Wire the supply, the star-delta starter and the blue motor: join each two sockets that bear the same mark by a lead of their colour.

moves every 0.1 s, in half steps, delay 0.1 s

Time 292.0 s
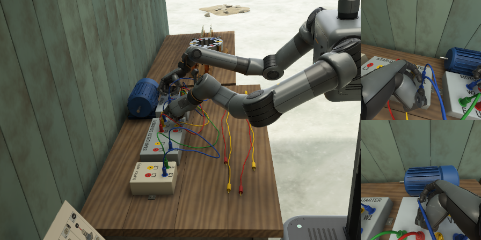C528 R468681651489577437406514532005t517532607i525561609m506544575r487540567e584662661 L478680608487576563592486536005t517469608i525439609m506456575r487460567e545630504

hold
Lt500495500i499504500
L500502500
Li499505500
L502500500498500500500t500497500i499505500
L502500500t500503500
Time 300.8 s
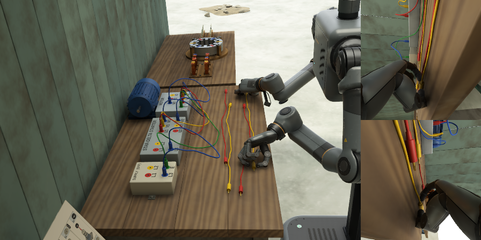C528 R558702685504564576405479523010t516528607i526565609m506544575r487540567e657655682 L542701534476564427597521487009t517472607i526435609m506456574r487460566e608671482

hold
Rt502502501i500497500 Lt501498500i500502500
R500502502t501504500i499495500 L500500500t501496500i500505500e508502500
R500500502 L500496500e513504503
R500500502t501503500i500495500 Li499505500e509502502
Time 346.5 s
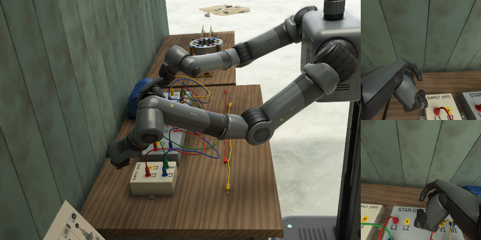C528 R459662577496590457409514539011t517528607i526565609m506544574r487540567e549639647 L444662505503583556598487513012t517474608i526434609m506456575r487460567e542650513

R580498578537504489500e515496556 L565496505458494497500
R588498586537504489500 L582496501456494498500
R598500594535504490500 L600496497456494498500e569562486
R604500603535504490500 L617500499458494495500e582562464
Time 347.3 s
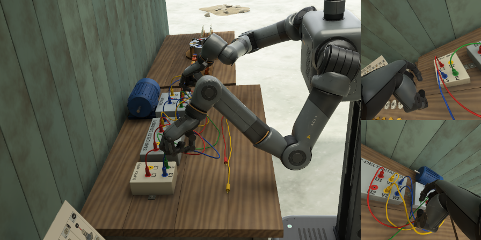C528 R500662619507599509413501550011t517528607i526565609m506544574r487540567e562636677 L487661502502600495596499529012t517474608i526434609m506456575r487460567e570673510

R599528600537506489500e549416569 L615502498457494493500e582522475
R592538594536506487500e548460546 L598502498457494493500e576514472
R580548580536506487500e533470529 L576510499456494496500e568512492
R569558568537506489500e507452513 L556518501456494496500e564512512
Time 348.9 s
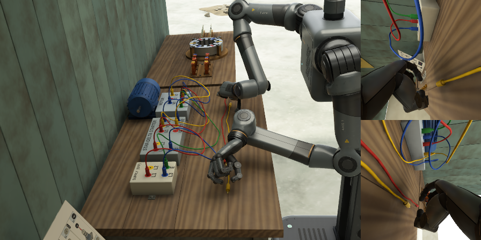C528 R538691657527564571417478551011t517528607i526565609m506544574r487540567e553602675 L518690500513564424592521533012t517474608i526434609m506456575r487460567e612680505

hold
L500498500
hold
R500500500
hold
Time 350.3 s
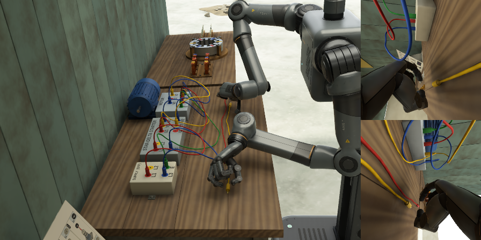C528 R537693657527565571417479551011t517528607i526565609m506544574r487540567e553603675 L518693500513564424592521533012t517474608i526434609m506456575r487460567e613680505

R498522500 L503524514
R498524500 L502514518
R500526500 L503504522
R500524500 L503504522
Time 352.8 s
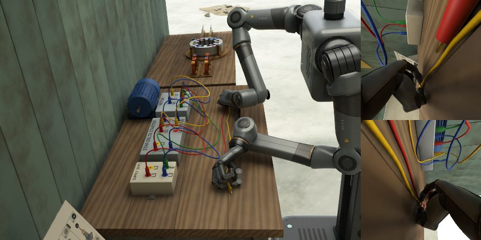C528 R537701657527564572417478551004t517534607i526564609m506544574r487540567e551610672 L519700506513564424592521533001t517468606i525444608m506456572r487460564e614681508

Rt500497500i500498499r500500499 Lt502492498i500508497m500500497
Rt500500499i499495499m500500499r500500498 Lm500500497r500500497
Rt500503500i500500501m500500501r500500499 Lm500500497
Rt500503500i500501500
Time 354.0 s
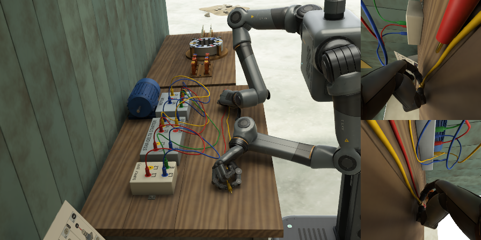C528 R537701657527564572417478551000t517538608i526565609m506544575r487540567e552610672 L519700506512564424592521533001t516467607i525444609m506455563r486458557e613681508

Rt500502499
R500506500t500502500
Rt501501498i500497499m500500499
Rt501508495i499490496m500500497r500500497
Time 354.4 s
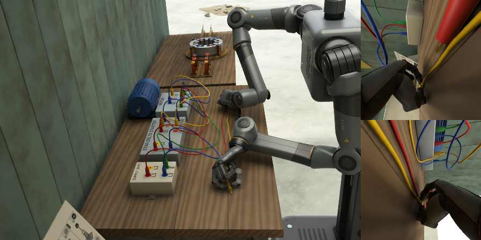C528 R537701657527564572417478551000t517540608i526566609m506544575r487540567e551610672 L519700506512564424592521533001t516467607i525444609m506455563r486458557e613681508

Rt503514491i499484492
Rt503515491i499483491m500500497r500500497
Rm500500497r500500497
Rm500500497r500500497
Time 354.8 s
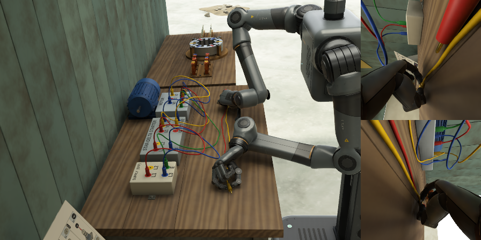C528 R537701658527564572417478551000t517541606i526565608m506544572r487540564e551610672 L519700506512564424592521533001t516467607i525444609m506455563r486458557e614681508

Rm500500497r500500497
R501500498t503512493i499486493m500500497r500500497 L500498498
R502494500t502510494i499487494m500500497 L501490498
R510490498t502509495i499489495m500500497r500501497 L509486496
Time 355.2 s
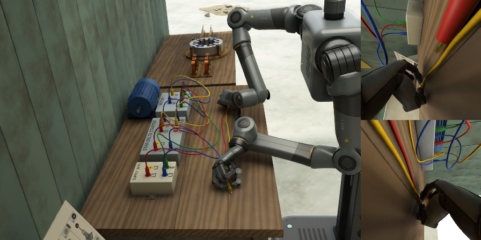C528 R537701657527564572417478551000t517541606i526565608m506544568r487540560e552610673 L519700506513564424592521533001t517467607i525444609m506455563r486458557e614681508

R523490495t502508496m500500497e500494502 L523488495
R533496492t502507496i499491496m500500497e497498497 L535490492
R535504490m500501498r500501499e493506489 L544488488
R523508493i499492496e493508487 L546486485
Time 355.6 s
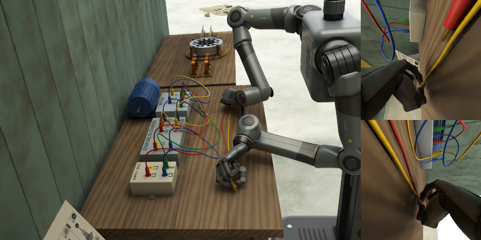C528 R541700656527564572416479550000t517541607i526564608m506544565r487541558e552609673 L524697505513564424592521533001t517467607i525444609m506455563r486458557e618680506

R510510498t501507496r500501499 L544482486
R502508501i499493497 L537482489
R500506502 L527486492500498500500
Rt502506496 L513492493
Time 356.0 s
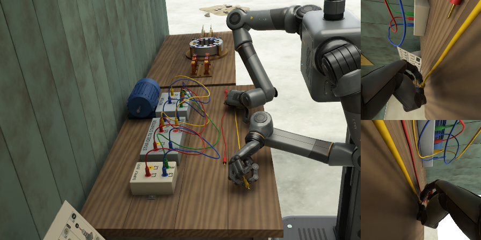C528 R544701655527564572416479550000t517540607i525564608m506545564r486542557e551610671 L533694502512564425592521533001t517467607i525444609m506455563r486458557e627677503

L503498495
L500500498
Rt503507497
hold
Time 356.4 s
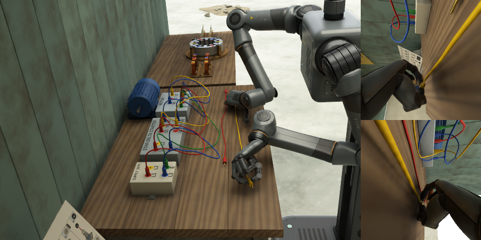C528 R544702655527564572416479550000t516540606i525563608m506545564r486542556e551611671 L535693501513565425592521534001t517467607i525444609m506455563r486458557e629676503

hold
hold
hold
hold
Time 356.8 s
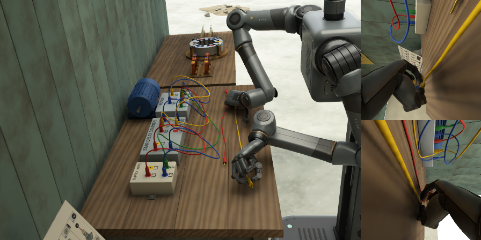C528 R544701655527564572416479550000t517540606i525563608m506545564r486542556e551611671 L535693501513564425592521534001t517467607i525444609m506455563r486458557e628676503

hold
hold
R496492501t503509495i500492496 L500494498t502490495i499510493m500500501
R492482502t504516491i499485492m500499501r500500501 L500486498t503482491i499517488r500500501
R484472504t505521486i498480488 L500474498506504499500t504477486i498521483
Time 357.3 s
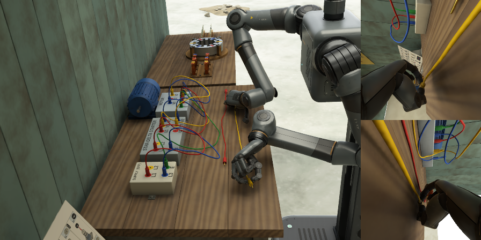C528 R544701655527564572416479550000t517540607i525563608m506545564r486542556e551610671 L535692501513564425592521534001t517467607i525444609m506455563r486458557e628676503

R477466505t505522486 L498464499512506497500t505476486r500499500e497498495
R466470506i498479487m500500499 L492450500519510494500t505475486i498523483e487504499
R458478506t506522485m500501499r500500499 L481436498525512492500m500500499e471512509
R448488506 L471424499527512492500t505475485i498523482r500500499e450522532
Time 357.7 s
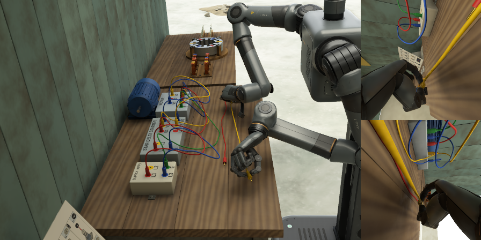C528 R539694656527564572416479550000t516540607i525563608m506544564r486543557e552604673 L534684502511570430594516531001t516467608i525444609m506455564r486457557e627677503

R438496508 L461414499529514491500e420526545
R431498512 L452410499529514491500t507474482i498521483e383524544
R423494512 L443410501529516491500e353512540
R414486512496500501500 L431416502531516491500t506477485i499516489e337494548
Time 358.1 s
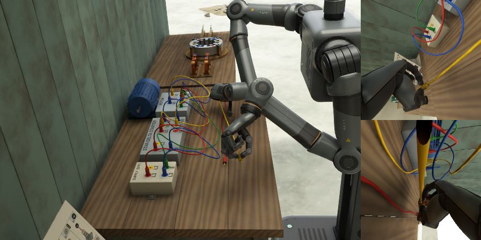C528 R526693657527564572416479550000t516540607i525562608m506545563r486542556e551601671 L526667502510583445597504523000t516463607i524453604m506455563r486457556e610682511

R410474511492500502500 L421422504531514491500t507483492i499514491e334472606
R412462512484498504500 L414434508529514491500t507482492i499514492e345446647
R412450512475494506500 L409450517529516491500t505495500i500501501m500500501r500500501e365422634
R430452510475494508500 L426468515521514495500t504506505i501491507m500501505r500502504e405430586
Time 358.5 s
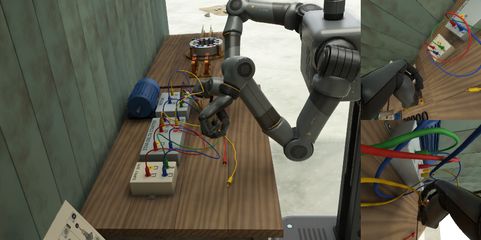C528 R507687660527568568416482552000t516540607i525562608m506545563r486542556e551597671 L509651503511593465599492511000t514453602i524459602m506455563r486457556e574676532

R468472503487496505500 L463486507510506498500m500501507r500502506
R493490497 Lm500501508r500502507
Lt503504502i500493503m500500506r500501505
Lm500500504r500501504
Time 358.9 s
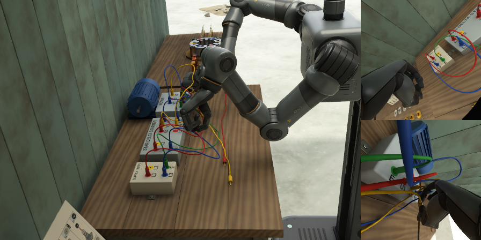C528 R498681661523576560416485551000t516540607i525562608m506545563r486542556e555592675 L499647506513596474599488504000t513455606i524455606m506456570r487459562e561666543

Lt503505502
R500500500 Li501493503m500500501
Lt502506501m500500501r500500501
hold
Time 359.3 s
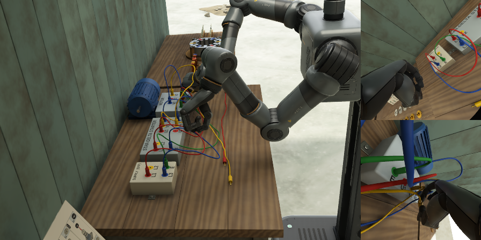C528 R498681661523576561415484551000t516540607i525562608m506545563r486542556e554592675 L499647506512596474599488504000t513455606i524454606m506456574r487460566e562667543

R500500500 Lt502503500i500496502
R502500500 Lt501498499i500501499m500500498r500499498
R508500500 Lt503488494i499511493m500500497r500500497
R518500500 Lt505481488i499517486m500500497r500500497
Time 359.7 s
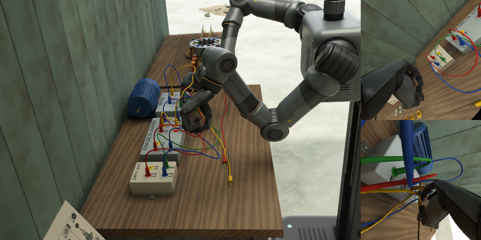C528 R498681661523576561415484551000t516540607i525562608m506545563r486542556e555592675 L499647506512596474599488505000t515460606i524448608m506456574r487460566e562667543

R533500499 Lt505482488i499516487m500500497r500500497
R547504499 Lt504489493i499510492m500500497r500500497
R558510501 Lt502501501i500500501m500500497r500500497
R564518500502498500500e512502516 Lt501511506i501490507m500500497r500500497
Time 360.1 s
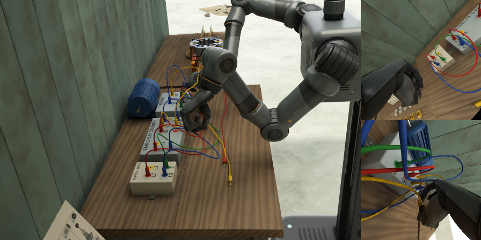C528 R505682660522576561415484551000t516540607i525562608m506545563r486542556e557592677 L499647506512596474599488505000t513451601i524456603m506456570r487460562e562667543

R566528499504492499500e506506509 Lt501510505i501491505m500500499r500499499
R567536497508488500500e499514504 Lt501507503m500500502r500499502
R567540497512482499500e494522499 Lt501501500i500499500
R563542496514474499500e491530496 Lt503489494i499510493
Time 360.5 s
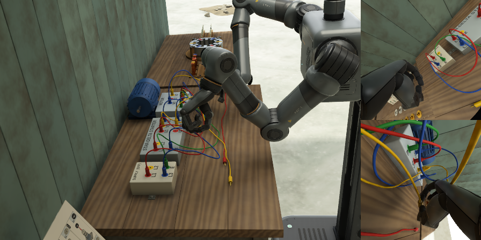C528 R519687660519574564413483546000t516540607i525562608m506545563r486542556e558593680 L499647506512596474599488505000t514460606i524447609m506456568r487459560e562667543

R554542496514472499500e485530489 Lt505480488i499518486m500500499r500500499
R545540498512476499500 Lt506480486i499518485m500500497r500500497
R528536498510480500500 Lt504487492i499512491
R514530499508486500500 Lt501507505i500494505m500500497r500499497
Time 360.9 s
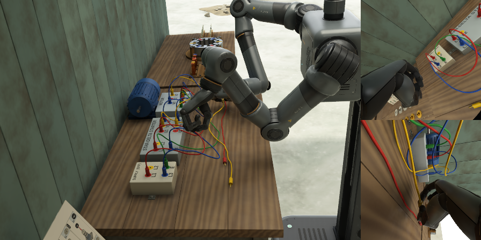C528 R531696660506567574406480526000t516540607i525562608m506545563r486542556e555600677 L499647506512596474599488505000t513451601i524456602m506456569r487459561e562666543

R506520501504494499500 Lt501512507i501488508m500500498r500499499
R502512500 Lt501512506i501489507m500500502r500500503
Lt501508504i501492504m500500505r500501505
Lt501503501i500498501m500500504r500501504
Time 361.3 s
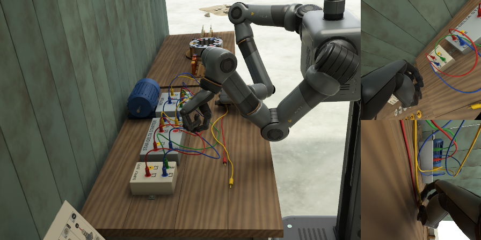C528 R532701659501564576404479519000t515540607i525562608m506545563r486542556e553604675 L499647506512596474599488505000t513457605i524449608m506456566r487458559e562666543

Lt502493497i500507496
Lt504484491i499516489m500500499r500500499
Lt505478485i498520483m500500497r500500497
L502500501498500500500t505483488i499515487r500500498
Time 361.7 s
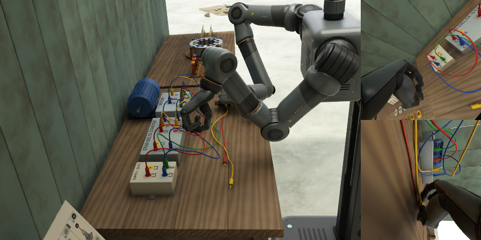C528 R532701659501564576404479519000t515540607i525562608m506545563r486542556e553605675 L499647506512596474599488505000t514457605i524451607m506456570r487459563e562666543

L507498504491500504500t503498497i500501496m500500501r500500501e514514491
L514500507483498508500t500518506i502480508r500501505e530526481
L525500511478496509500t498525508i502474510r500501505e545536471
L536500514474496510500m500500502r500500504e556540460
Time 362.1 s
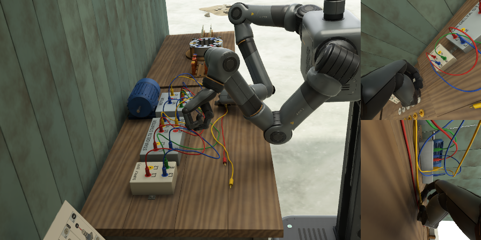C528 R532701659501565576404479519000t515540607i525562608m506545563r486542556e553605675 L501647506510594468599492506000t513451600i524455601m506456569r487459563e565670541

L545502516472496513500t501513503i501489503m500500505r500500502e565540452
L552510519472496513500t503504500e575540443
L554526520474496510500t503500500i500501500e590536444
L550560519474496510500t502499500e626532448
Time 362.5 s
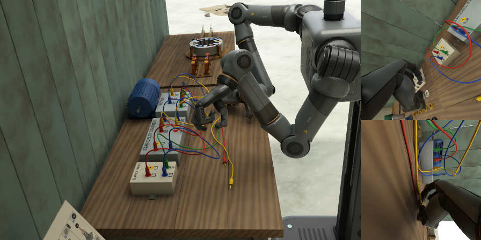C528 R532701659501565576404479519000t515540607i525562608m506545563r486542556e554605675 L510647509502586449599503510011t513473607i526434609m506456574r487460567e580678530

L545606516474496510500e660520430
L538640514474496510500t502499500e653498390
L529654510474496512500i500501499e620478396
L517642504478498509500e580478436
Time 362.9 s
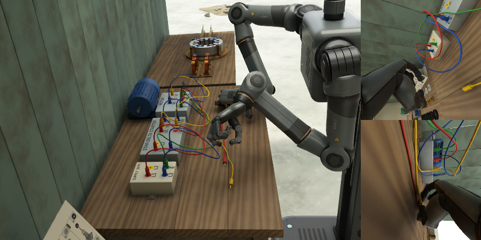C528 R533701659501565576404479519000t515540607i525562608m506545563r486542556e554605675 L520672512497571430598516511010t516472607i526435609m506456575r487460567e616681508

R499502502 L509600502487500505500i500501500e541486472
L502556501495500503500t501499500i500501500
L500522502
Li500501500
